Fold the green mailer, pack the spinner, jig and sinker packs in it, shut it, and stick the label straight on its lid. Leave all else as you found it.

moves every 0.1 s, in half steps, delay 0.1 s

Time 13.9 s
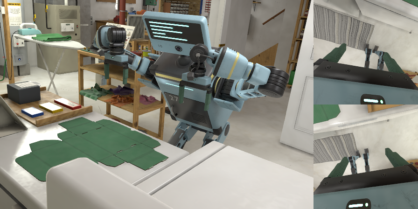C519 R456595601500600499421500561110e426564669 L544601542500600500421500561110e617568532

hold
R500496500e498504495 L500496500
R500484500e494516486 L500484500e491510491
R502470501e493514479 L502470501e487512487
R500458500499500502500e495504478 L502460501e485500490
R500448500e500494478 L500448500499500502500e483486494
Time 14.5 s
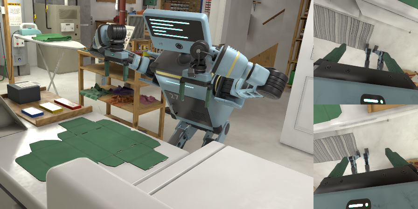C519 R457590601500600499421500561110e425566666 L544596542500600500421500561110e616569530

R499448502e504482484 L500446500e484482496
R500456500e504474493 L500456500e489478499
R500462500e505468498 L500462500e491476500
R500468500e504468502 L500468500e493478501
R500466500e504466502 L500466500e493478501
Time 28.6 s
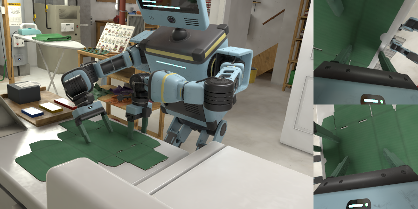C519 R454626510548581466435507424099e420591605 L489630524497600494557507582073e555570486

R505526507 L494498490502496514500
L491496487502494528500
R505526507 L491494487499492538500
L493492488494492539500e554502486
L493492488490492538500
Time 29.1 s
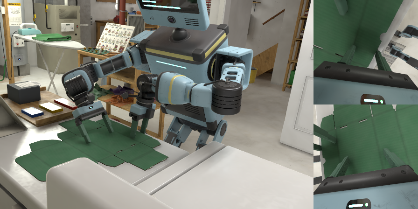C519 R454627511548581465435506424101e420591606 L489629524482598496553513584060e562572483

L493492488488492534500
L493490488484494532500
L490490488482498531500
L487492489481510524500
L485494490483522516500
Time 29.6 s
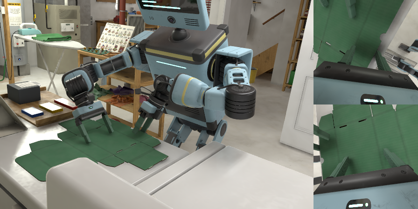C519 R454627511548581465435506424101e420591606 L489626524455588486544535583059e572574481

L482496491484526510500
L482496491484524505500
R505528507507500499500 L483498489480510495500
R505530507501500503500 L486496488478492485500
R505530509497498505500 L487486489478484480500
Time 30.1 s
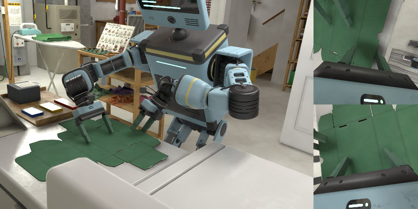C519 R454627510546581464434504425101e419591607 L488625525449585485558547567059e573572481

R505528509499498506500 L488472488479484483500e433460514
R505528507502498505500 L487464482483486485500
L482462478488488483511
L473466469500492482500
L468472462512494481514
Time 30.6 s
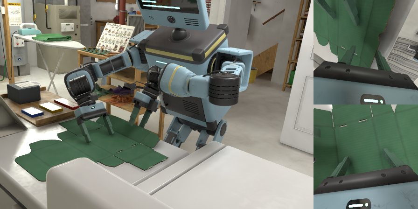C519 R454627511544581460434498425099e419592609 L486619522467589468558546567066e557563485

L465482458517496484500
L466494461516498486509
L468502462515500487500
L469508464518500487517
L471530468521500484500
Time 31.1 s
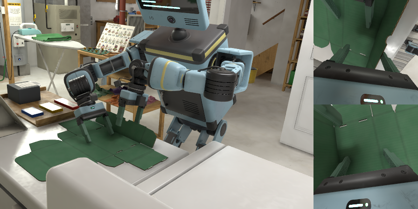C519 R454627511544581460434499425099e419592609 L478615514483597480563526573091e554562486

L476552472523500480500
L485556481523500480500
L493550492522498482500
L496540498515498487500e485518508
L499532497508500493500
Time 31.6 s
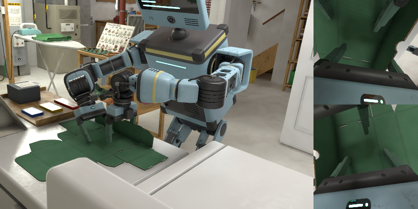C519 R454627511544581460434499425099e419592609 L474626508501600501565498576109e548569488

L499526497504500496500
L499530497
L499532497
hold
hold
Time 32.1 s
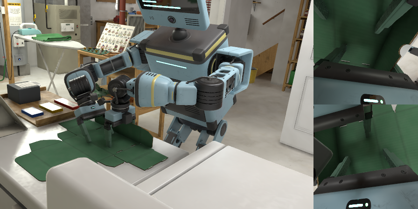C519 R454627511544581460434499425098e419592609 L474629508503600503565496576107e547570489

hold
R489506530509512504460
R472488556515526505460e467476548
R453484568516534504460e462474568
R448488570514534503460e467478571
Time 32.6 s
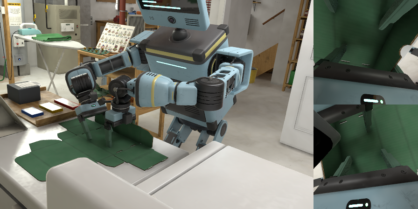C519 R452626517539584462427502431080e416590613 L474629508502600502565497576107e547571489

R447498572515534501460e473484572
R448500570515532501460e477484569
R448500573516532499464e481486571
R451502572516534499500e484484568
R465502576515534501500
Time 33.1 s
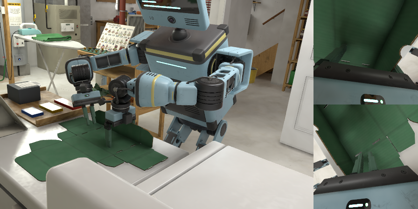C519 R439624537526589463410508458008e408586632 L474629508502600502565497576107e547571489

R483504579517532502500
R512506575518532500500
R539510562518534500500
R560512523516534499500
R563512482516534499500
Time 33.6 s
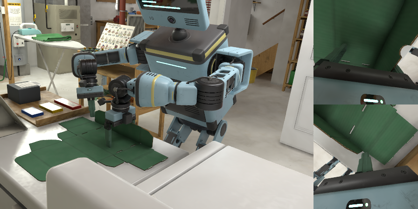C519 R439625557514594469401511490000e407583647 L474629508502600502565497576107e547571489

R526510457516534499500
R483508449518534500500
R465506449516534499500e509490437
R470504447515534501500
R483504445515534501500
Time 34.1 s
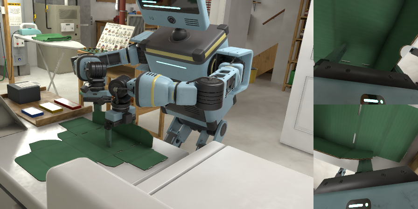C519 R443626549506598480403511523000e408584630 L474629508502600502565497576107e547571489

R495504442515532501500
R510504445515532501500
R523502449515534501500
R537502458515534501500
R545504469514532503500
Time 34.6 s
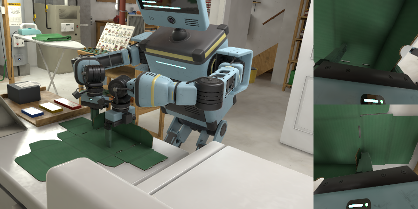C519 R444626535501600493415505553000e415582610 L473629508502600502565497576107e547571489

R548504484508520502500
R546502494
R527502500
R504504497
R476504495
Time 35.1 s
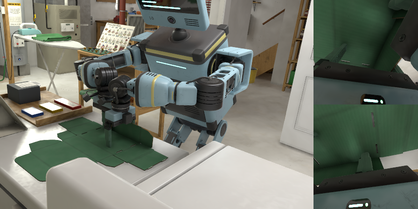C519 R456626532499600499425500566000e421583600 L473629508502600502565497576107e547571489

R454504498
R445504508e481492529
R443504521e477492538
R452502534e473494545
R462502537
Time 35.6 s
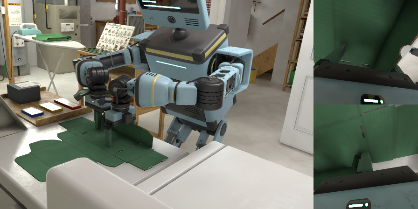C519 R446626534499600499424500566000e417582606 L473629508502600502565497576107e547570489

R459496502499496497500
R449490459500494496540
R443490434498492495540
R442496431498492495540
R443504434498492495540
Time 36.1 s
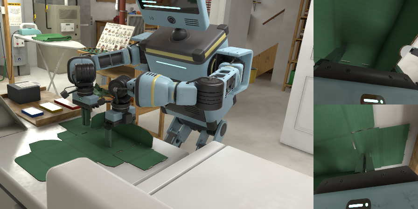C519 R434624532502600498422503563012e416580607 L473629508502600502565497576107e547571489

R446508438497492496540
R453508446497494496539
R465508458499496497500
R478516476
R492522489
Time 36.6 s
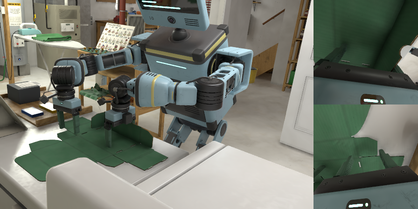C519 R422625518507600498419507558080e422578596 L473629508502600502565497576107e547571489

R496524496
R497522496e499502502
R497516496
hold
hold
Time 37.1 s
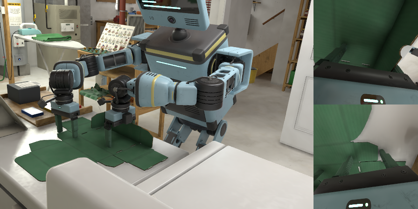C519 R421628517506600497418506557079e423578595 L473629508502600502565497576107e547570489

R496508500
R495504502499500497478
hold
hold
hold
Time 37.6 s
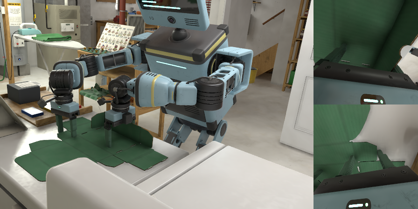C519 R420628518506600497419506558061e422578596 L473629508502600502565497576107e547570489

R504502493498498499500
R504500491486496502500
R507498490472494502500
R509494491465494498500
R508492493462494495500
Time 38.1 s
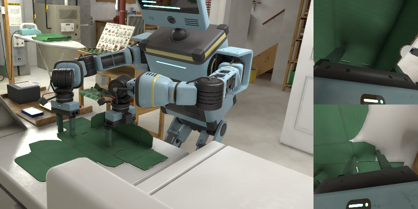C519 R420628518504599488417510555059e419580602 L473629508502600502564497576107e547570489

R508492493464492491500
R509492495466492488500
R509490495468494484500
R508492493471500481500
R507494490478512480500
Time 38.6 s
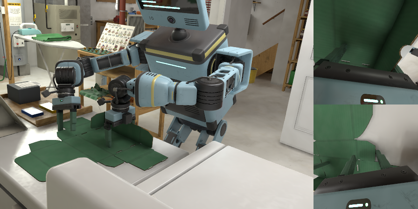C519 R420625519511590458416531545059e412586618 L473629508502600502564497577107e547570489

R507496486487522482500
R506498483493526483500e498504508
R506498483497524483500
R505502485507510481500
R507504486517494479500
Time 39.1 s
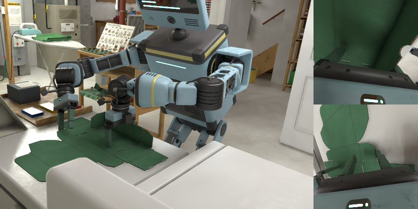C519 R419624517512583446431546556059e411589623 L473629508502600502564497577107e547571489

R509492487520486478500
R512480486519484480500
R514472485517486484500
R515472483517488488495
R516478481519492498500
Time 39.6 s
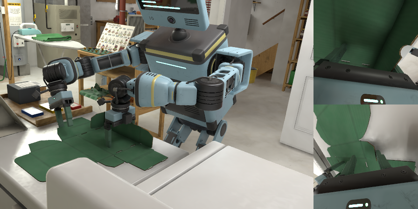C519 R421620516530588463434547558058e414584612 L473629508502600502564497577107e547571489

R520488478522496511497
R520498478519498516500
R517504479516500517500
R514508480515500519500
R517508479517500520500
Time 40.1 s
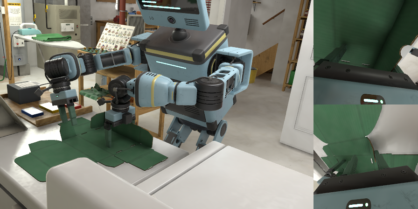C519 R426616512523595479429531563050e420577599 L473629508502600502564497577107e547571489

R520510477521500521500
R525512472522500524497
R528516469517500520500
R526522470511500514500
R520528477505500507500
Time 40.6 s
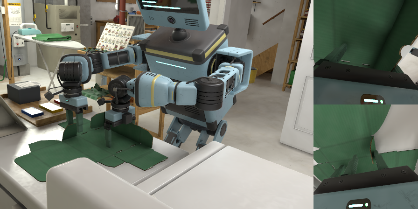C519 R432618506504600496425506566047e432572585 L473629508502600502564497577107e547571489

R517530479
R512530486
R506528487
hold
R497506496
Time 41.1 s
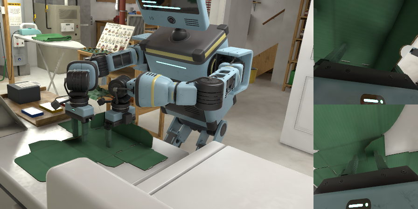C519 R437625502501600498425502566047e438574580 L473629508502600502564498577107e547571489

R490488502e491486505
R482474509
R474468516
R468476524
R462486528
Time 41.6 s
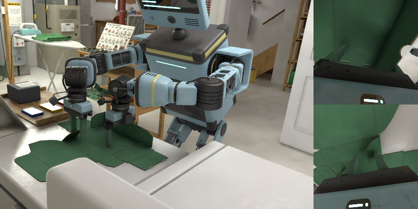C519 R434620504501600498425502566047e435572582 L473629508502600502564498577107e547570489

R462494528503498499500
R473488518503490499500
R487478505500478500500
R495482497500470500500
R497492496500466500500
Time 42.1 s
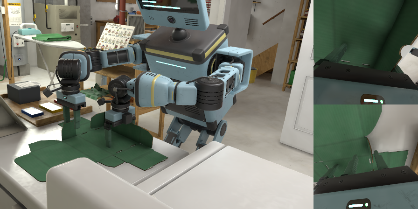C519 R427615510501600498420502559047e429570588 L473629508502600502564498577107e547570489

R497496496500466500500
R496496498500466500500
R497496496500464500500
R496496496500464500540e501488498
R496496496500464500540
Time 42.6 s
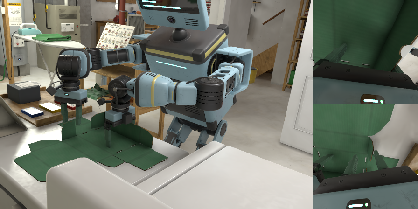C519 R427613511501600499405501531047e429569588 L473629508502600502564498577107e547570489

R495496497502464501534
R496498498502466501500
R496496498500466500500
R495496497500464500500
R494496499500464500500
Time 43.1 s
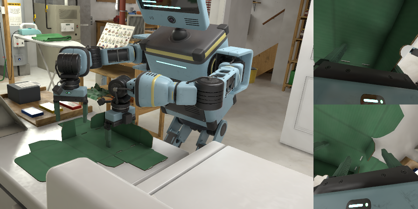C519 R427611511501600499400501498089e429567587 L473629508502600502564498577107e547570489

R494498499500464500500
R492500498500464500500
R492500498500466500500
R491500500500466500500
R491500500500464500500
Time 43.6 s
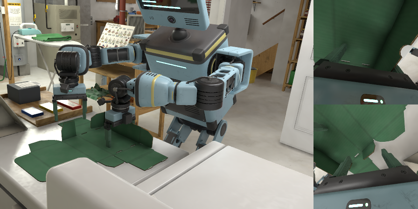C519 R426609511501600499406500465089e428566588 L473629508502600502564498577107e547570489

R491502500500464500500e496492504
R491502500500464500500
R491500500502466501500
R492500498502466501500
R492502498500466500500
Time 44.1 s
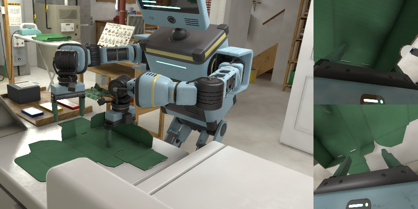C519 R424609512500600500423500436089e428565589 L473629508502600502564498577107e547570489

R494504499500478500500
hold
hold
hold
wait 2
R494504495
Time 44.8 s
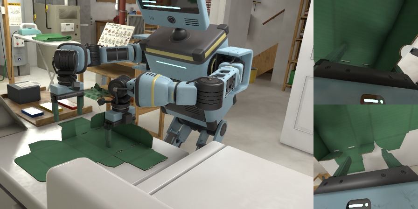C519 R424608513500600500434500425089e427565589 L473629508502600502564498577107e547570489

R492506494
hold
hold
hold
R502532496
R505560498
